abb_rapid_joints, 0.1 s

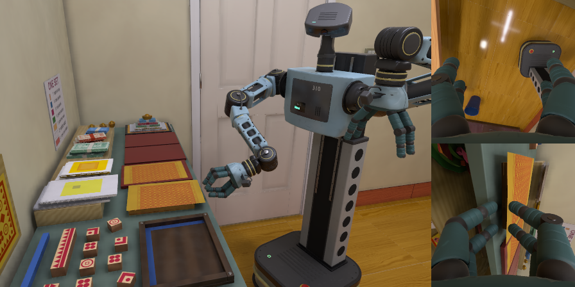R joints 79 -6 -114 75 22 -91 118, 582 24 -20, 86 -30 -41, 38 -13 91, 14, tips 19 -15 131, 19 15 131, -19 15 131, -19 -15 131. L joints 12 113 8 103 -63 103 -75, 367 436 235, 0 0 -100, 0 -100 0, 112, tips 19 66 131, 19 -66 131, -19 -66 131, -19 66 131. Torso joints 624. Base. Camera 1051 810 472, -50 -80 -34, -85 53 1
T_ROB_R: MoveAbsJ [78.9,-5.9,-113.9,74.6,21.6,-91.0,117.6], vmax, fine, tool0;
T_ROB_R: g_MoveTo 13.5;
T_ROB_R: Set_thumb [18.6,-14.7,130.7];
T_ROB_R: Set_index [18.6,15.0,130.8];
T_ROB_R: Set_middle [-18.6,15.0,131.0];
T_ROB_R: Set_ring [-18.6,-15.3,130.8];
T_ROB_L: MoveAbsJ [11.8,112.8,7.6,103.1,-62.9,103.0,-74.6], vmax, fine, tool0;
T_ROB_L: g_MoveTo 111.7;
T_ROB_L: Set_thumb [18.6,66.1,131.0];
T_ROB_L: Set_index [18.6,-66.1,131.0];
T_ROB_L: Set_middle [-18.6,-66.1,131.0];
T_ROB_L: Set_ring [-18.6,66.1,131.0];
Set_torso [624.2];
Set_base [0.0,0.0,0.0];

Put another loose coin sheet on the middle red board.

T_ROB_R: MoveAbsJ [79.0,-5.4,-113.6,71.9,21.5,-88.2,116.2], vmax, fine, tool0;
T_ROB_R: g_MoveTo 13.7;
T_ROB_R: Set_index [18.6,15.7,131.0];
T_ROB_R: Set_middle [-18.6,14.8,131.0];
T_ROB_R: Set_ring [-18.6,-15.9,130.7];
T_ROB_L: MoveAbsJ [11.7,112.9,7.6,103.1,-62.9,103.0,-74.6], vmax, fine, tool0;
Set_base [0.1,-0.2,0.0];
